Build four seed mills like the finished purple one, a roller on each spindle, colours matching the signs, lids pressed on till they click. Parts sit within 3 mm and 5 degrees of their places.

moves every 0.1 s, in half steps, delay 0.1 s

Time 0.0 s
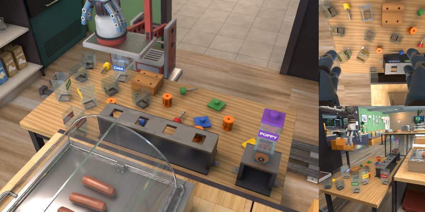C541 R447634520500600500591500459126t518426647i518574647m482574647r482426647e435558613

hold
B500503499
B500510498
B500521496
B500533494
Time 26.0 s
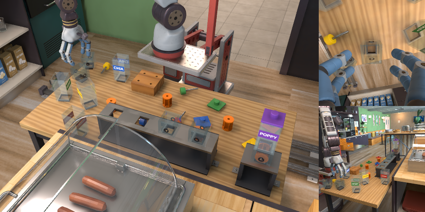C541 R407689548501600499440500420074t518455646i518545647m482544646r482456647e472564583

R499536501
R500518500
hold
hold
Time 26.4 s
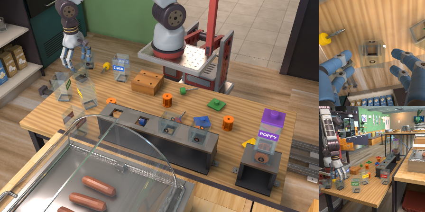C541 R406695549501600500440500420074t518455646i518545647m482544646r482456647e467567581

hold
R500516497t500503500i500497500m500497500r500503500
R500530497t500507500i500490500m500490500r500510500
R499540499t500503500i500497500m500497500r500503500
R500536500t500507500i500490499m500490500r500510499
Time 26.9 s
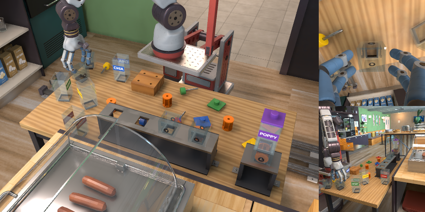C541 R406699549501600500440500420064t518459646i518539647m482539646r482461647e465568580

R500528500t500501500i500499500m500499500r500501500
R500516500t500504500i500496500m500496500r500504500
Rt500505500i500495500m500500501r500500501
Ri500495500
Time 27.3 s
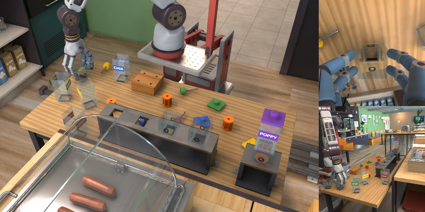C541 R406704549501600500440500420057t518463646i518536646m482536646r482464647e462570578

Rt500505500i500492499m500492499r500508499
Rt500517496i500474493m500473493r500527493
Rt500530490i500457483m500457483r500542483
R500498500t500534488i500453479m500454480r500547480
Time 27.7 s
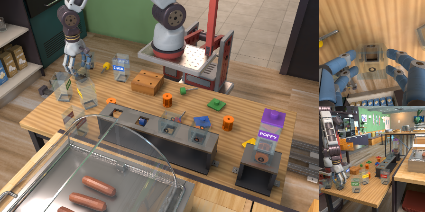C541 R406704549501600500440500420053t518465646i518534646m482534646r482466646e461570578

R501480499r500546480
R504460496
R521458485t500532488
R543470470500504500500
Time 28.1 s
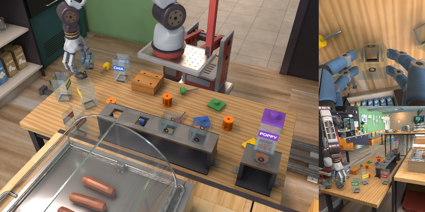C541 R407699548500600500440500420051t518466646i518533646m482534646r482467646e464568579

R567476451500512500500
R583472439499520499500
R590470432497528497500
R593470432497536497500
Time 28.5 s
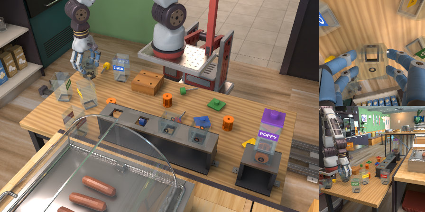C541 R421694538501600500433500426051t518466646i518533646m482534646r482467646e474565578

R589470431496540499500
R584470429496542499500
R577472425496542496500
R575472422496542496500
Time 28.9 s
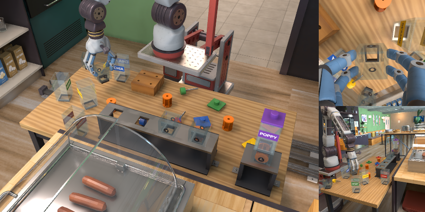C541 R439688524501600497415499447051t518466646i518533646m482534646r482467646e485561578

R572472419496542496500
R569472416496542496500
R564474410497542494500
R561474408496542496500
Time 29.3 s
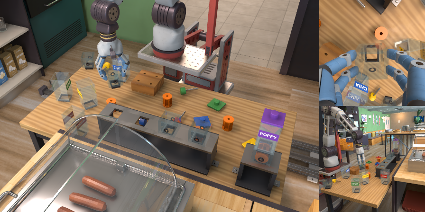C541 R453682507502600495403501474051t518466646i518533646m482534646r482467646e490561575

R557476406496542496500
R555476405497542494500
R550478402497542494500
R548476400497542494500
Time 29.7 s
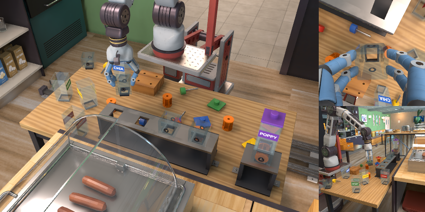C541 R465677488503600493400503503051t518466646i518533646m482534646r482467646e493563568

R548476400497540494500
R548476397497540494500
R548476397496534496500
R545478403496526496500
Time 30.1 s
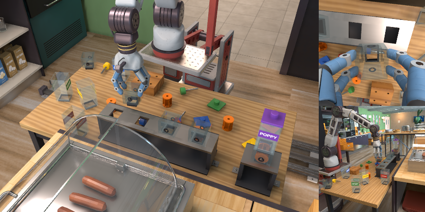C541 R474672467504599491405507531051t518466646i518533646m482534646r482467646e494567557

R538490421497516497500
R526506444499508499500
R513524470
R503534489
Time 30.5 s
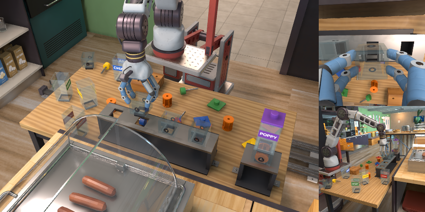C541 R481672453504599489409508540051t518466646i518533646m482534646r482467646e496573546

R500526500
hold
hold
R500500500
